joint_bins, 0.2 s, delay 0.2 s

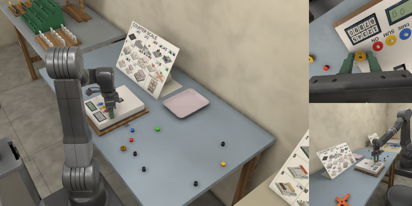R joints -53 22 102 0 56 -104, 343 271 72, 0 0 -100, 39 92 0, 34. Torso joints 382. Base. Camera -113 -708 1050, 45 61 -65, 80 -60 -1

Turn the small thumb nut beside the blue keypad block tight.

128 128 128 128 129 84 0 128 128 128 128
